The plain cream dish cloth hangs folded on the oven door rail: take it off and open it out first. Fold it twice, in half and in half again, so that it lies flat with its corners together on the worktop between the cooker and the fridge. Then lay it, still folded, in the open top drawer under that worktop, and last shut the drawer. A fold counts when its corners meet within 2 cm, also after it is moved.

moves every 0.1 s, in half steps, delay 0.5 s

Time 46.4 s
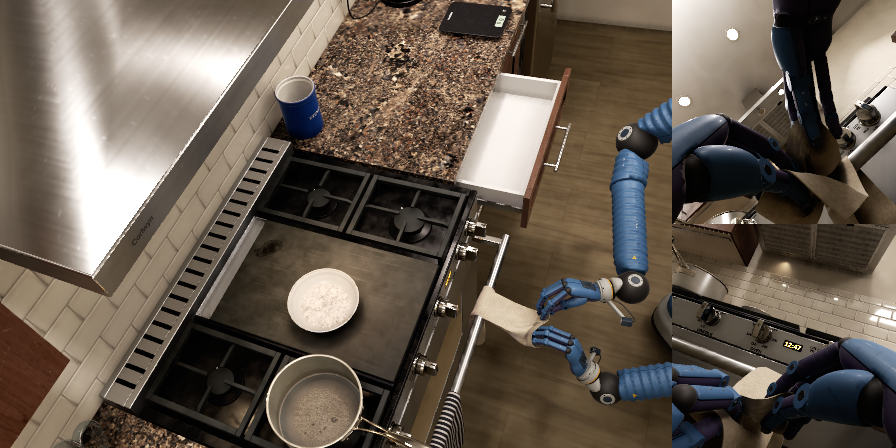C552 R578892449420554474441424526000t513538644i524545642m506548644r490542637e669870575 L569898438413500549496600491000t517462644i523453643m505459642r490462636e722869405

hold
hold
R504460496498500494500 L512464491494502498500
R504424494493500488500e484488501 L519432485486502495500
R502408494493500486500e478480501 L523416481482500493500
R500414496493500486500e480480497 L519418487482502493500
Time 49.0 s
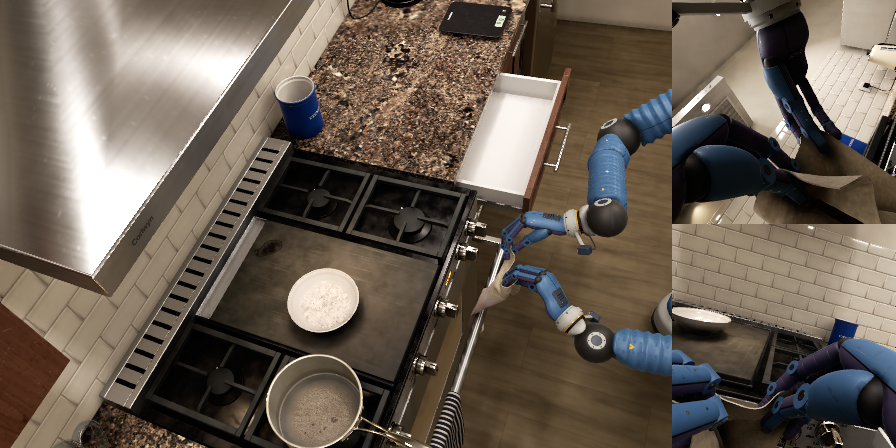C552 R554829458438575477429460558000t513539644i524546643m505548643r490542637e648848561 L552831442428543554505582442000t516461644i523453643m505458642r490462636e705814368

R459470520496510496500 L453464520498502498500
R463470518498508496500 L455464518498502498500
R478480509498504498500 L475476513
hold
R504494498
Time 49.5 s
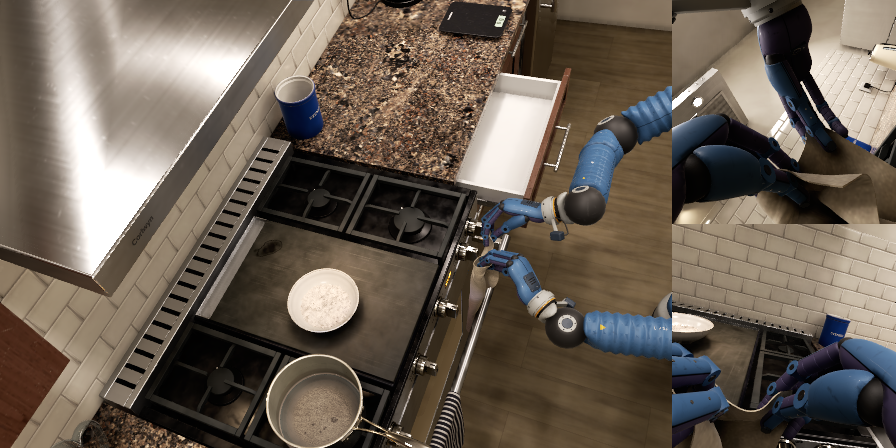C552 R542819464440577480433465566000t513539644i524546643m505548643r490542637e644841557 L536819448432546557505580441000t516461644i523453643m505458642r490462636e691802382

hold
L504496498
L504496500
hold
hold
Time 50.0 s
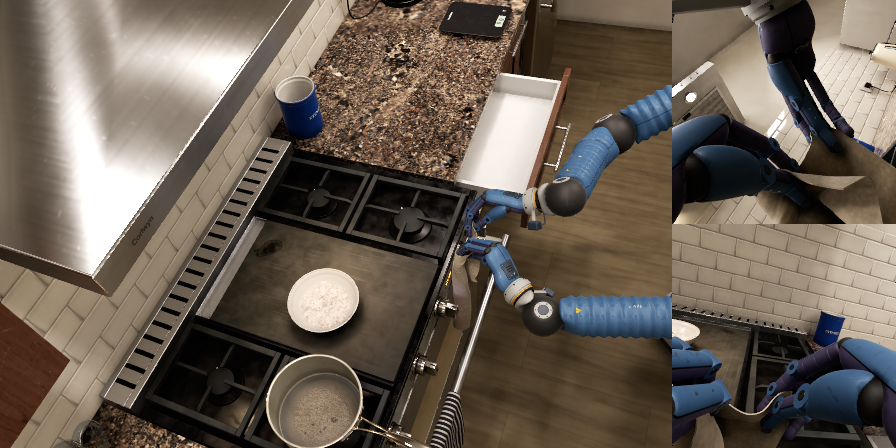C552 R533815468441578481436469570000t513539644i524546643m505548643r490542637e641836554 L527814452433548557505579439000t516461644i523453643m505458642r490462636e682795396

hold
R504494500
hold
hold
hold
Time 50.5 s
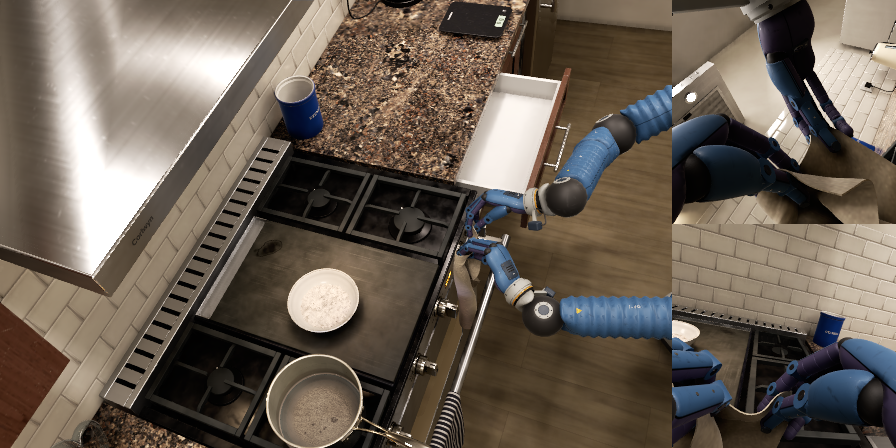C552 R534815468441578481436469570000t513539644i524546643m505548643r490542637e641836554 L527814452433548557505579439000t516461644i523453643m505458642r490462636e682795396

hold
R502496498
hold
hold
hold
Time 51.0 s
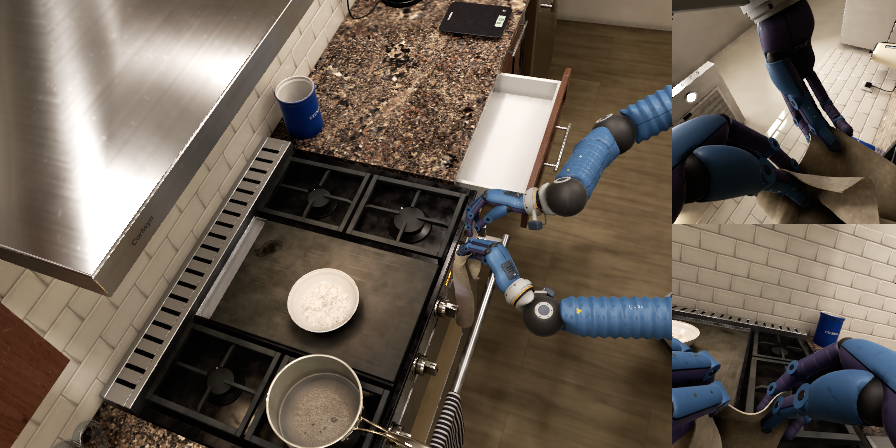C552 R534815468441578481436469570000t513539644i524546643m505548643r490542637e641836554 L527814452433548557505579439000t516461644i523453643m505458642r490462636e682795396

hold
hold
hold
hold
hold
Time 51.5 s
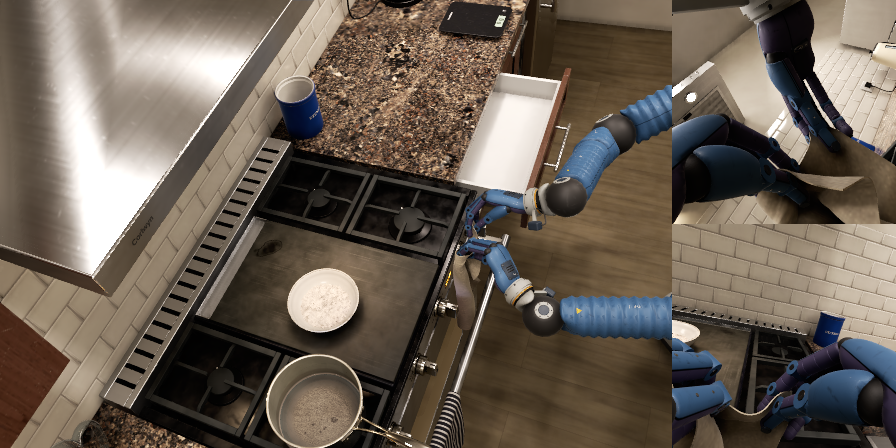C552 R534815468441578481436469570000t513539644i524546643m505548643r490542637e641836554 L527814452433548557505579439000t516461644i523453643m505458642r490462636e682795396

hold
hold
hold
hold
hold
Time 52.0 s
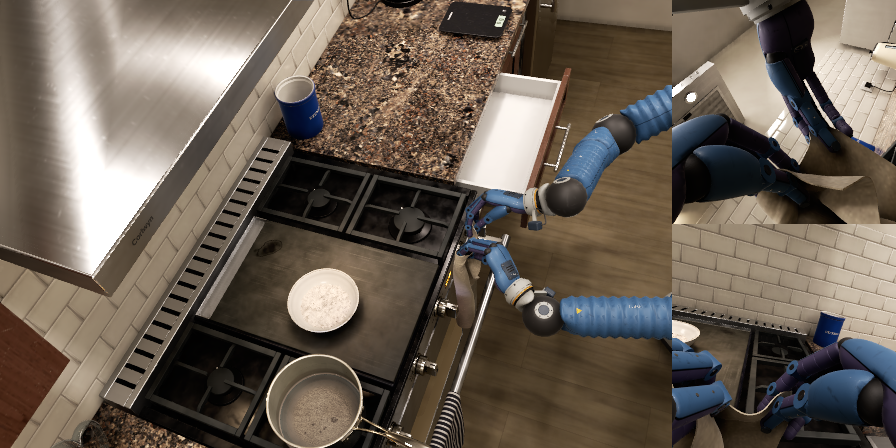C552 R534815468441578481436469570000t513539644i524546643m505548643r490542637e641836554 L527814452433548557505579439000t516461644i523453643m505458642r490462636e682795396

hold
hold
hold
hold
hold
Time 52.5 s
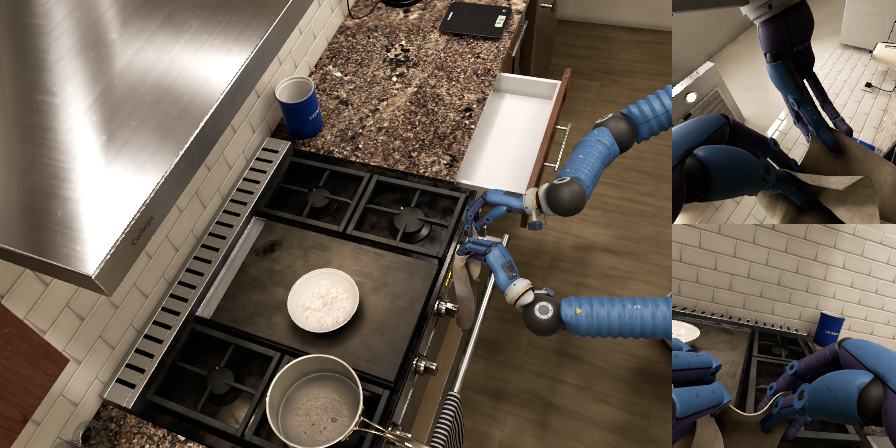C552 R534815468441578481436469570000t513539644i524546643m505548643r490542637e641836554 L527814452433548557505579439000t516461644i523453643m505458642r490462636e682795396

hold
hold
hold
R490490505 L492490506492502506500
R477486511e490482499 L479486511483502513500
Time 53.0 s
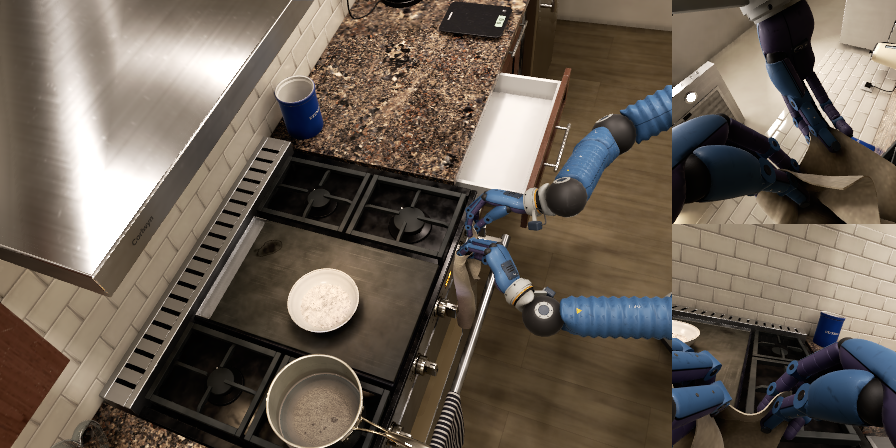C552 R534815468441578481436469570000t513539644i524546643m505548643r490542637e641836554 L527814452433548557505579439000t516461644i523453643m505458642r490462636e682795396

R471484516 L473482517479502517500
R473486515 L477484515481502515500
R484488509 L491488512488500509500
hold
L512494493
R506496494
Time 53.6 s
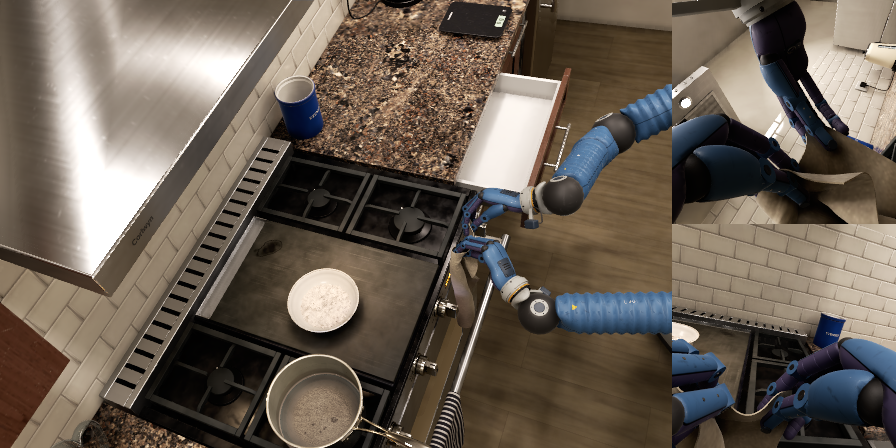C552 R531813469441578481436469570000t513539644i524546643m505548643r490542637e640834555 L524813453432548555501576435000t516461644i523453643m505458642r490462636e679793402

R504496498
R502496500
hold
L510494501
hold
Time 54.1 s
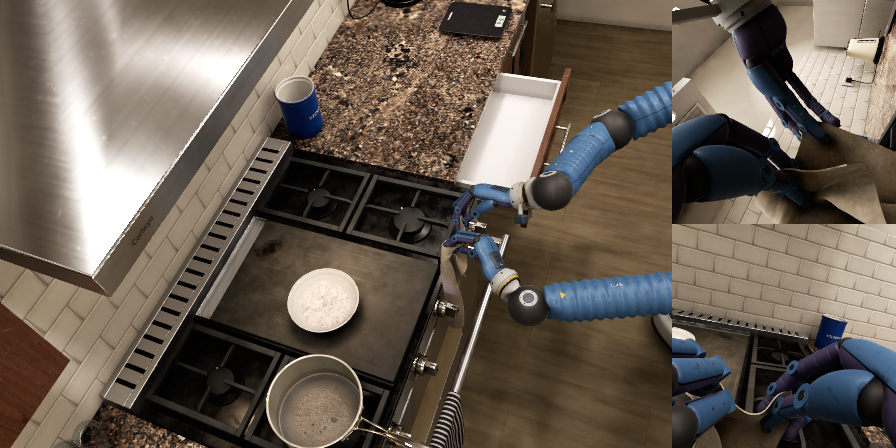C552 R527812471441578481436469570000t513539644i524546643m505548643r490542637e639832555 L519811455428548551495569428000t516461644i523453643m505458642r490462636e675789413

hold
hold
hold
hold
hold
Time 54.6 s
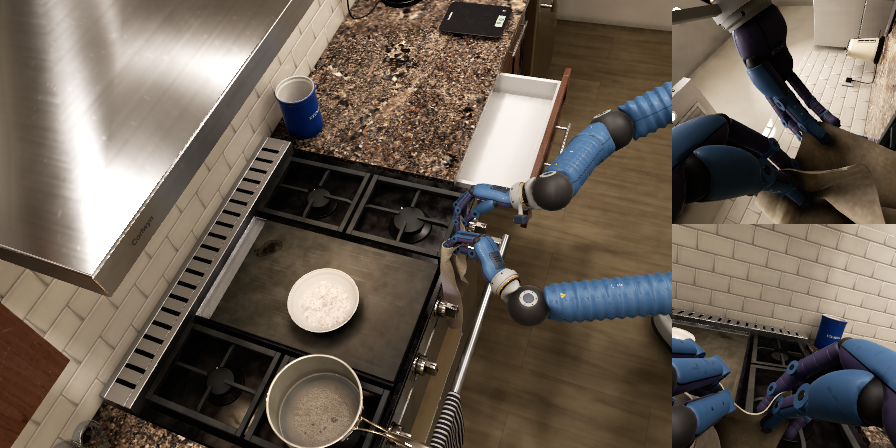C552 R527812471441578481436469570000t513539644i524546643m505548643r490542637e639832555 L519811455428548551495569428000t516461644i523453643m505458642r490462636e675789414

hold
hold
hold
hold
hold
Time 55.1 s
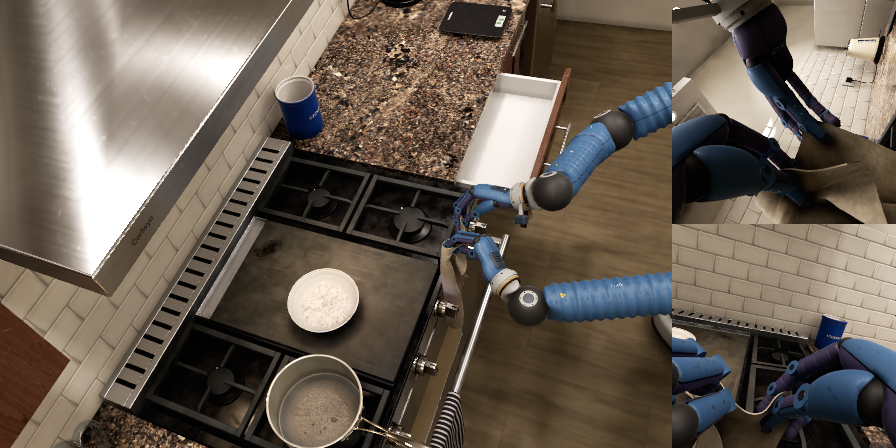C552 R527812471441578481436469570000t513539644i524546643m505548643r490542637e639832555 L519811455428548551495570428000t516461644i523453643m505458642r490462636e675789414

hold
hold
hold
hold
R514500493500494500500 L524500493506496496500
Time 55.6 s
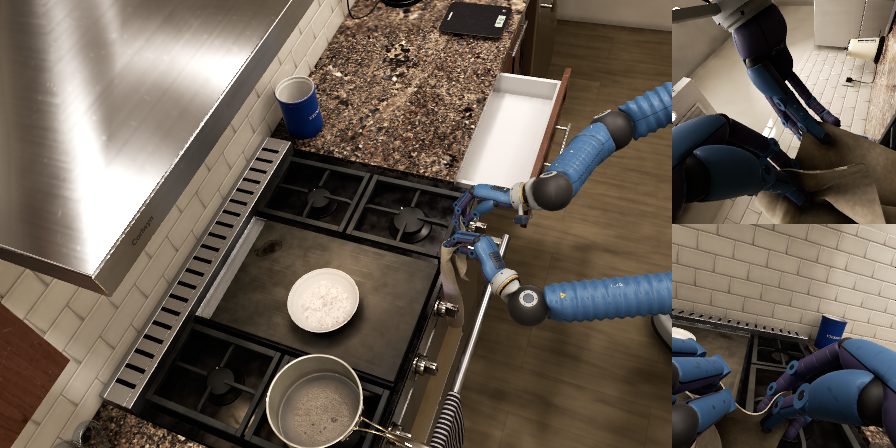C552 R527812471441578481436469570000t513539644i524546643m505548643r490542637e639832555 L519811455428548551495570428000t516461644i523453643m505458642r490462636e675789414

R523502489500488500500 L539504486512494491500
R527504485502484500500 L547506476516492491500
R529506484502482500500 L547508482516492491500
R537516484500482502500 L553518479516492491500
R543522482500482504500e515526525 L559526479514492491500
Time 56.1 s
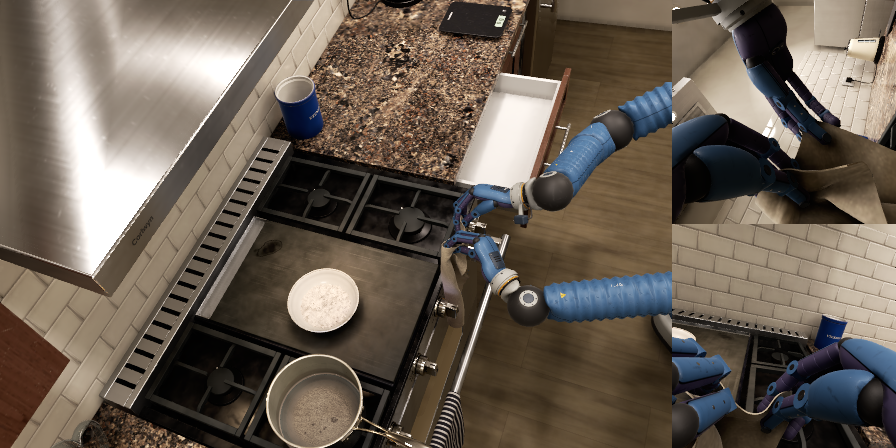C552 R527812471441578481436469570000t513539644i524546643m505548643r490542637e639832555 L519811455428548551495570428000t516461644i523453643m505458642r490462636e675789414

R545530480502484504500e515526523 L559532477508492496500
R543530482504486506500 L555536479
R541536482504488506500 L553540481502496502500
R537538482504490506500 L547542484502496504500
R533544486 L537552486
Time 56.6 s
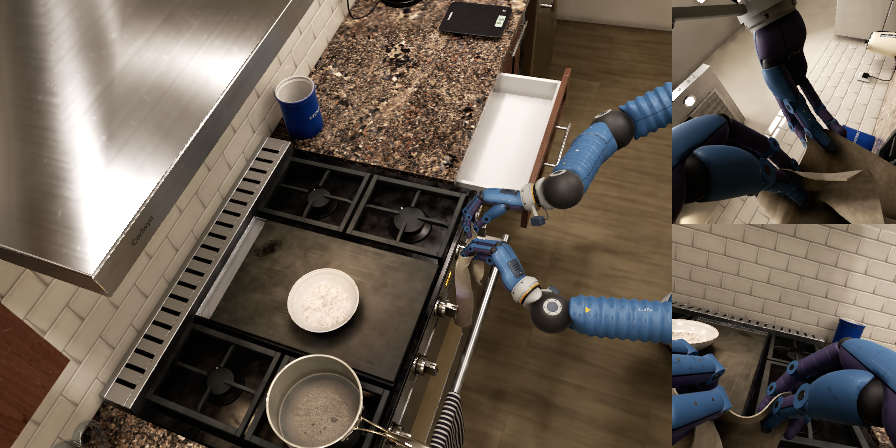C552 R534815467444578473427468560000t513539644i524546643m505548644r490542637e642837560 L530815450429547551507578438000t516461644i523453643m505458642r490462636e687798386

R528550491502498502500e518526505 L530558490502500502500
R522556491502500502500e518526505 L524560493502500504500
R518556493500500504500e518526503 L518562495
R514556495e520526501 L512562495
R510556497502502502500e518524497 L506562498502502502500
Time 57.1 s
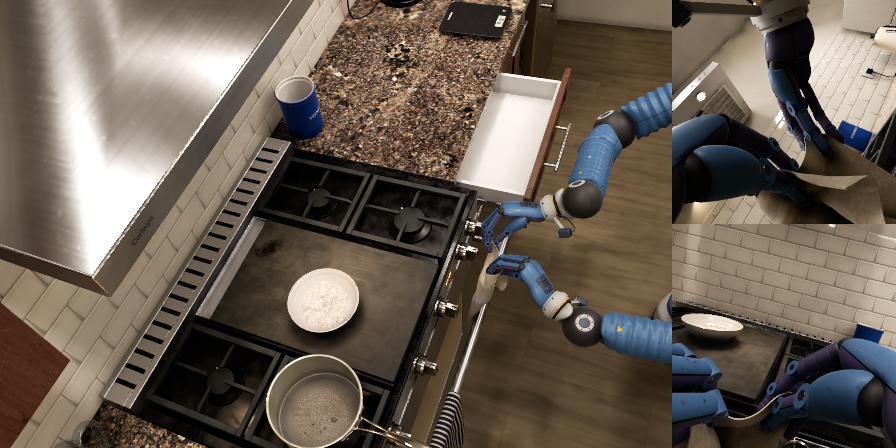C552 R545825461443576469422462549000t513539644i524545642m505548644r490542637e647845566 L544826445426546549511580441000t516461644i523453643m505458642r490462636e701811371

R504558500502506502500e516522491 L498562500502504504500
R498560500502508502500e515522487 L492566504
R492556502502508502500e513518485 L486558505500502502500
R494554504502508504500e513516489 L486558507500502502500
R492550506e512514493 L488554507502502504500
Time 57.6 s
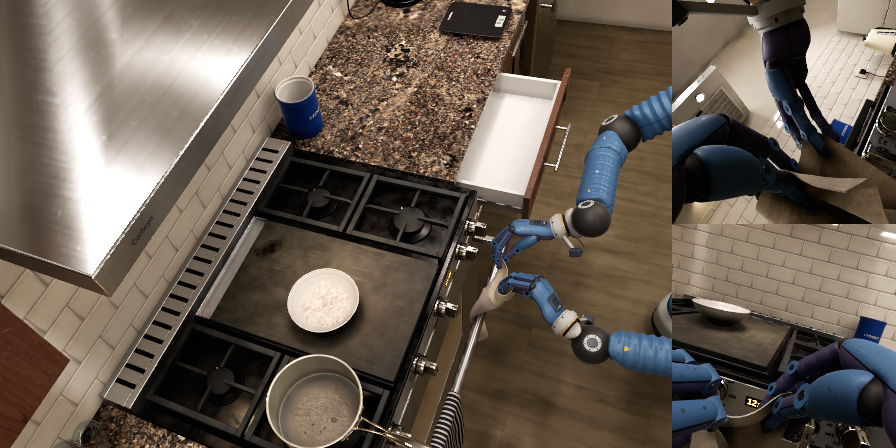C552 R550839459442575469422460548000t513539644i524545642m505548644r490542637e652853568 L549841443425544549509581442000t516461644i523453643m505458642r490462636e706823371

R494544504502500504500e510510499 L492548506502500504500
R502536500504494506500 L504544504506496504500
R512528497504488508500 L514536499510492505500
R522522493506482510500 L526534497512488505500
R526516491507478512500 L532530496514486507500
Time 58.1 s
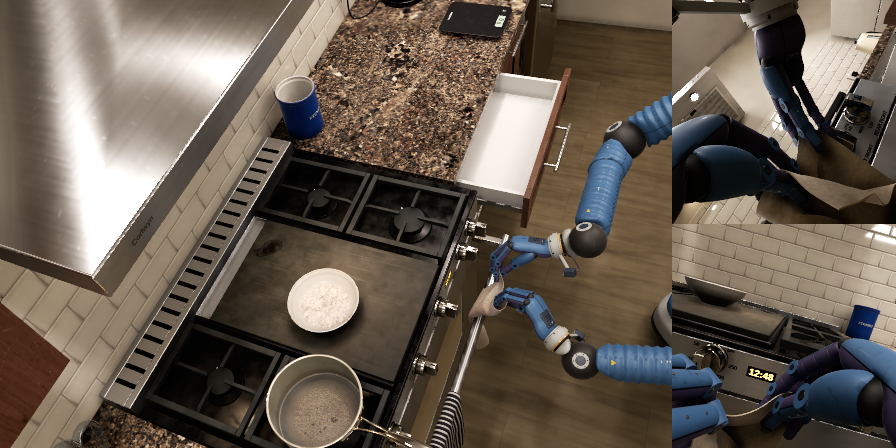C552 R549856460439575474426458552000t513539644i524545642m505548644r490542637e656858567 L547859443425542552506582443000t516461644i523453643m505458642r490462636e703831382

R528512491507478514500 L536528494516486507500
R526512491505482512500 L532524496514488507500
R516504495502490508500 L518512499508492504500
L506500500
hold
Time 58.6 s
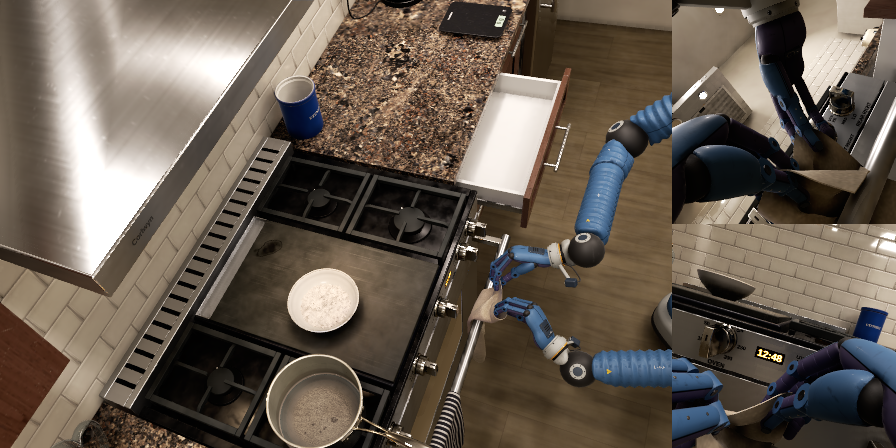C552 R550867459436572473425451545000t513539644i524545642m505548644r490542637e659861571 L548872444422535551505586449000t516461644i523453643m505458642r490462636e705842389

hold
hold
hold
hold
hold
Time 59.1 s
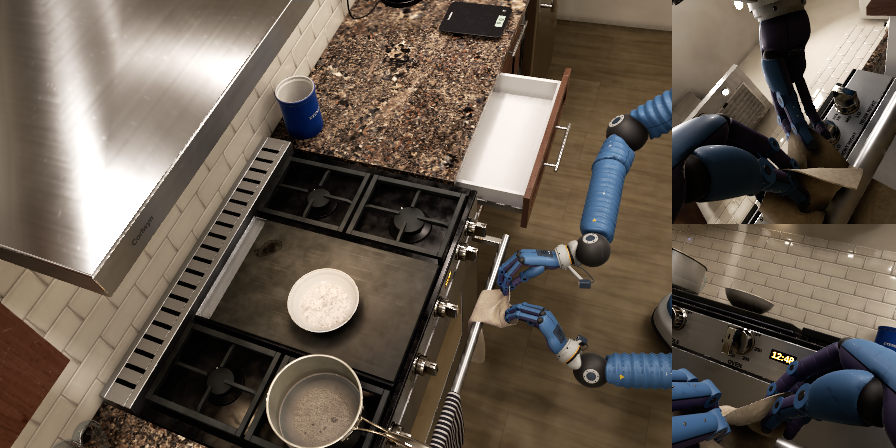C552 R554870458434568467425443534000t513539644i524545642m505548644r490542637e661862578 L553878443416527547505590458000t517461644i523453643m505458642r490462636e713853390

hold
hold
hold
hold
hold
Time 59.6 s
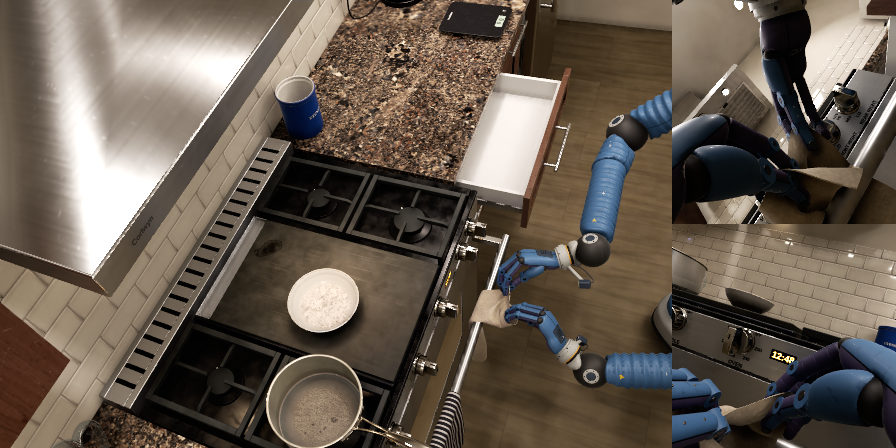C552 R554870458434568467425443534000t513539644i524545642m505548644r490542637e661862578 L553878443416527547505590458000t517461644i523453643m505458642r490462636e713853390

hold
hold
hold
hold
hold
hold
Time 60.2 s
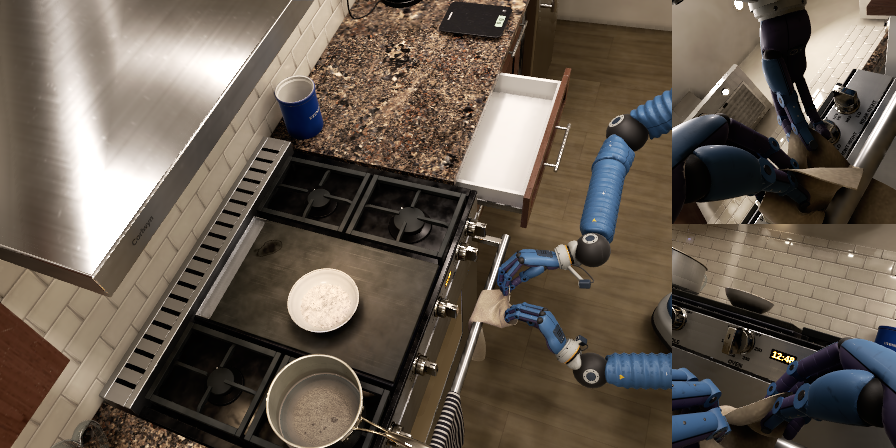C552 R554870458434568467425443534000t513539644i524545642m505548644r490542637e661862578 L553878443416527547505590458000t517461644i523453643m505458642r490462636e713853390

hold
hold
hold
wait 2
R494486504500500498500e490490503 L486474507498506496500
R489478511 L471452516494512492500e448440503
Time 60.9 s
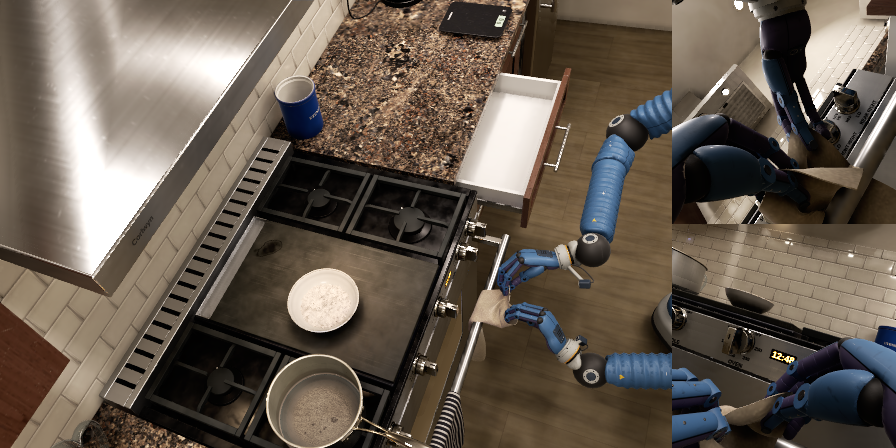C552 R554870458434568467425443534000t513539644i524545642m505548644r490542637e661862578 L553878443416527547505590458000t517461644i523453643m505458642r490462636e713853390

R485472515498500496500 L461442520491514490500e438424509
R487476515 L463448518491512488500
R489478515498500496500 L463454518491510490500
R491482512 L461462520491508490500
R493484510500500496500 L459470522492504492500
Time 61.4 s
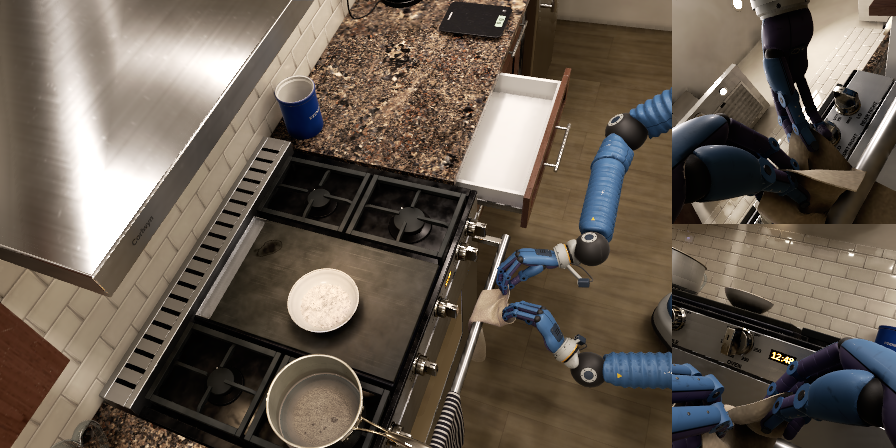C552 R554869458435568467425444534000t513539644i524545642m505548644r490542637e661861578 L552876444417528549505590457000t517461644i523453643m505458642r490462636e712851390

R492488508498500496500 L459476520492502492500
R494490508498500496500 L459480520492502492500
R496492508498498496500 L459480518492502494500
R502494504500498496500 L474486509
Rm500487493 L492490502498498498500
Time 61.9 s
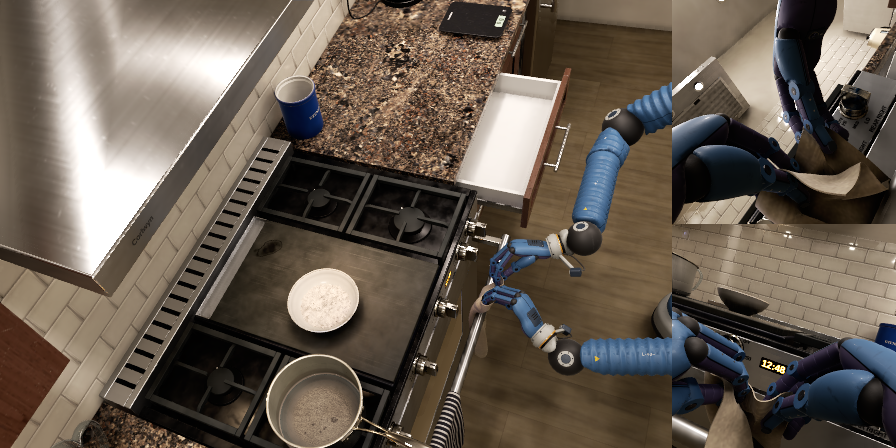C552 R549864462437570466423447535000t513539644i524545642m505548644r490542637e658858581 L540864450426540554509585449000t516461644i523453643m505458642r490462636e697833394

Rt503524494i493479489m500486493
R510496496 L502492496
L500494498
R508498500i496477489
Rt502525495i496476489m499485494
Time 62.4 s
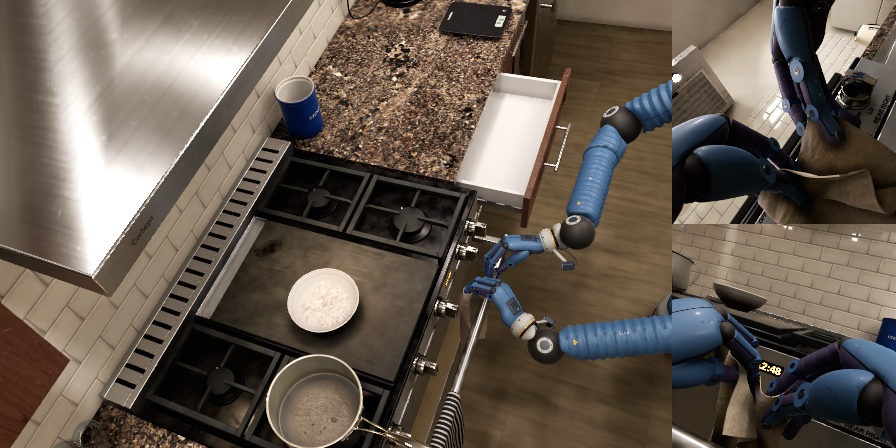C552 R547863464440572465421450535000t514542644i526551645m506550644r490542637e657857582 L531862455430547553511582443000t516461644i523453643m505458642r489459637e686822408

hold
L502494500
R508496498500500500500
hold
R508498500
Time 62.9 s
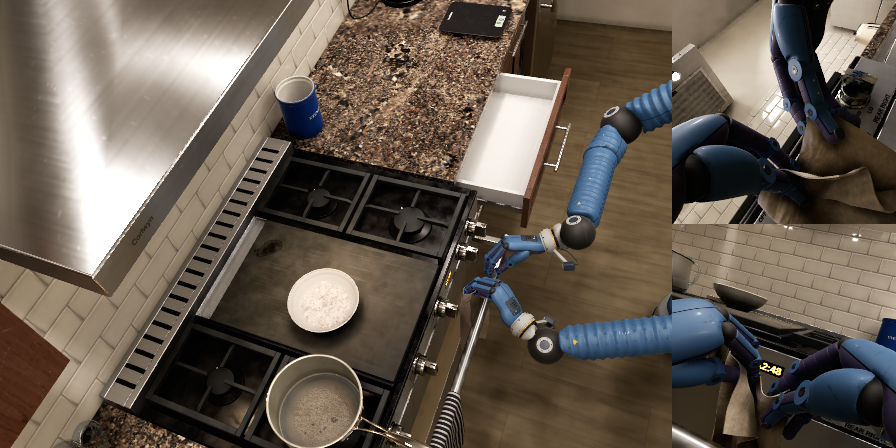C552 R547863464440572465421450535000t515542643i524552645m507550644r490542637e657857581 L531862455430547553512581443000t516461644i523453643m505458642r489459637e686822408

hold
hold
hold
hold
hold
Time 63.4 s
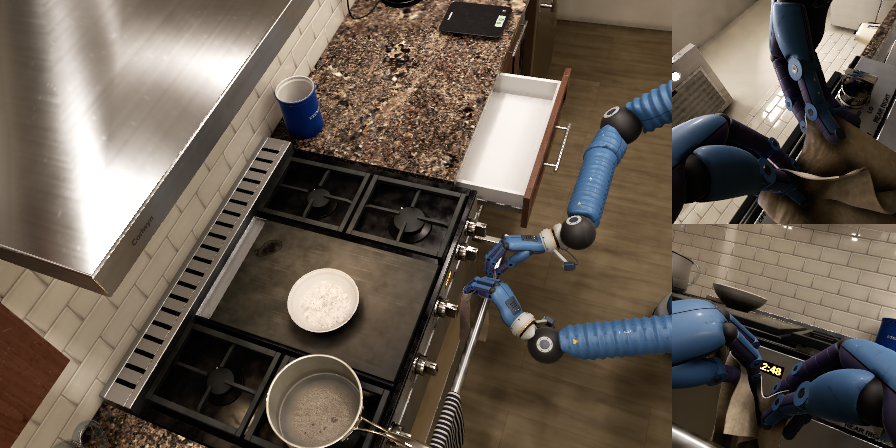C552 R547863464440572465421450535000t515541643i521553646m507549644r490542637e657857581 L531862455430547553512581443000t516461644i523453643m505458642r489459637e686822408

hold
hold
hold
hold
hold
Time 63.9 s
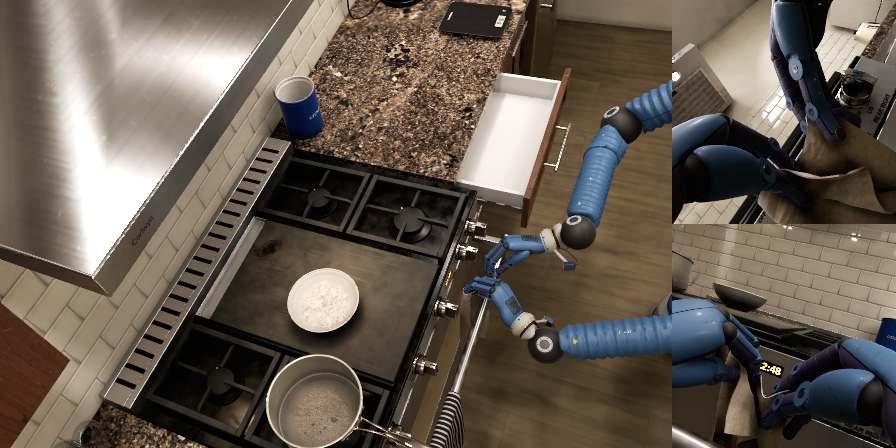C552 R547863464439572465421450535000t515541643i521553646m507549644r490542637e657857581 L531862455430547553512581443000t516461644i523453643m505458642r489459637e686822408

hold
hold
hold
hold
hold
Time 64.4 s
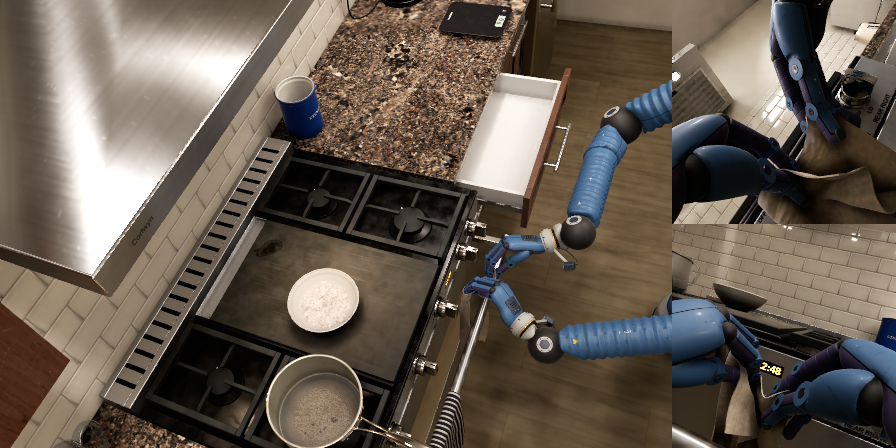C552 R547863464439571465421450535000t515541643i521553646m507549644r490542637e657857581 L531862455430547553512581443000t516461644i523453643m505458642r489459637e686822408

hold
hold
hold
hold
hold
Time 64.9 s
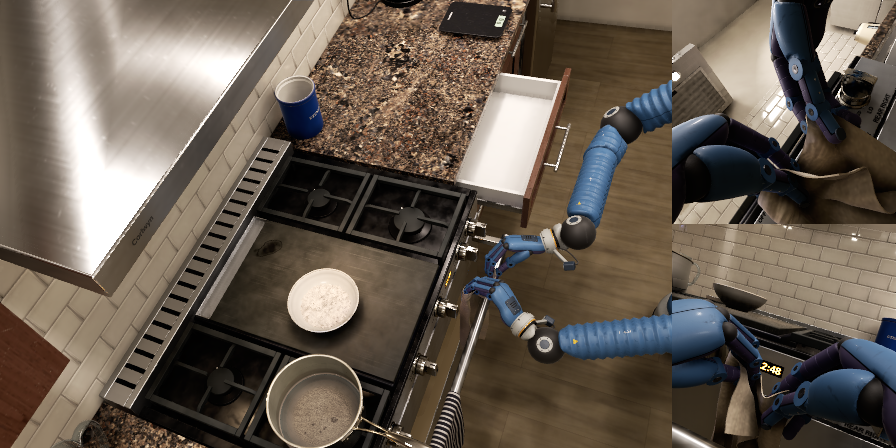C552 R547863464439572465421450535000t515541643i521553646m507549644r490542637e657857581 L531862455430547553512581443000t516461644i523453643m505458642r489459637e686822408

hold
hold
R510498497 L517496489500500502500
R514500495 L533496480498500504500
R518500493 L541498474496500504500
R516500493 L541500478
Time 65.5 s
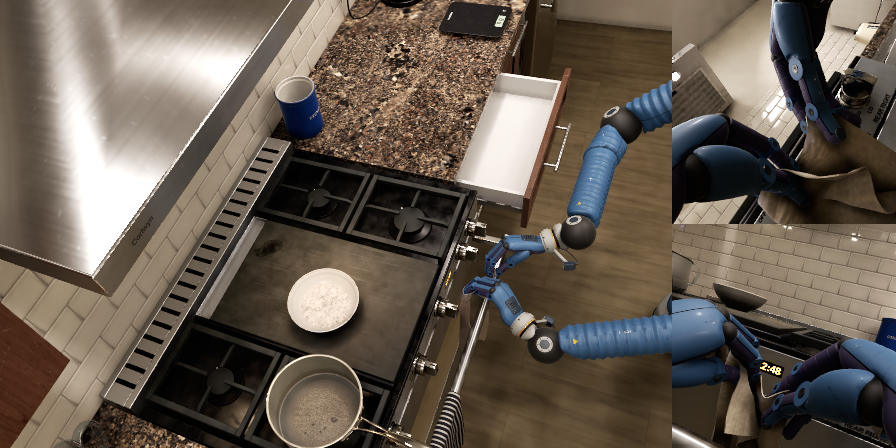C552 R547863464439572465421450535000t515541643i521553646m507549644r490542637e657857581 L531862455430547553512581443000t516461644i523453643m505458642r489459637e686822408

R514502493 L541506482500500504500
R512504493500500502500 L541514486504496508500
R512504493e500502496 L539522486507492510500
R514504491502500502500 L539524486509492512500
R514504491502500504500 L539526486511490511500
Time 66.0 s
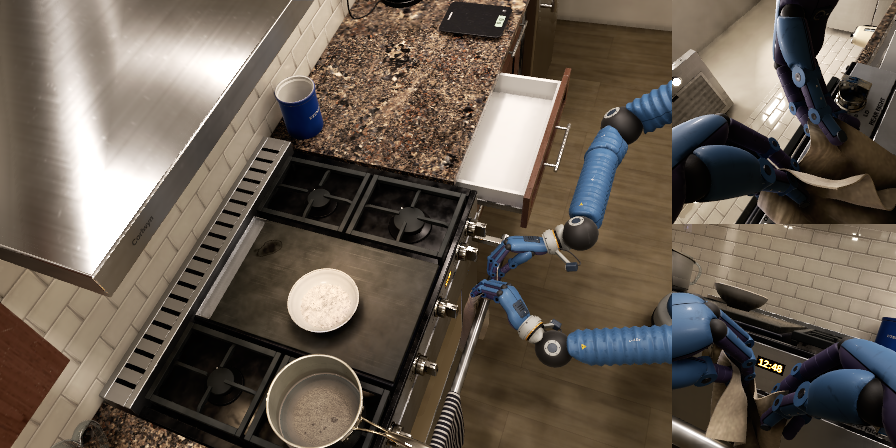C552 R549863463440572465421450535000t515540643i521551645m507548644r490542637e658858581 L536862452429547552510581442000t516461644i523453643m505458642r489460636e691825398

R516508491502500504500 L539528486511490511500
R518510491502500506500 L536528490513490511500
R522512491502500508500 L532528490515490511500
R525518489505500512500 L528532493518492509500
R529524486507500516500 L524534497522496509500
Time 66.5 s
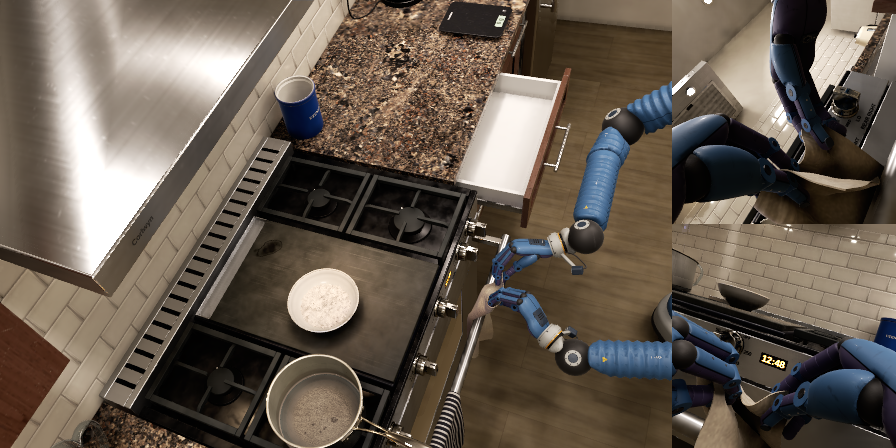C552 R552865462439571465421449535000t515540643i521551645m507548644r490542637e659859581 L545866448424540551507583445000t516461644i523453643m505458642r490462636e702836387

R533528486509500516500 L522536497524496509500
R529524488507500516500e514514493 L520532497522496507500
R520514491i498477489 L514518497514496503500
R508502496502500504500t503527494
hold
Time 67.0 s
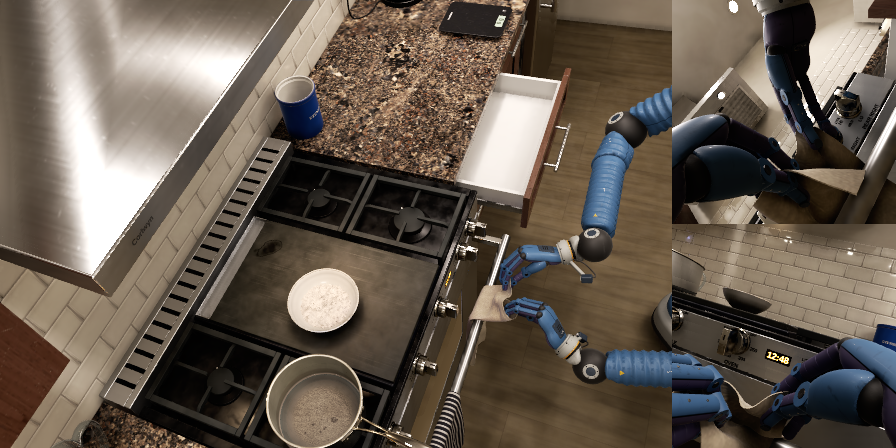C552 R556869459434568467425443534000t515540643i521551645m507548644r490542637e662862580 L553874444416527548504590456000t516461644i523453643m505458642r490462636e714852389

R502496500i494482490
hold
Ri492484491 L502496500
Ri491486493
Ri492485492
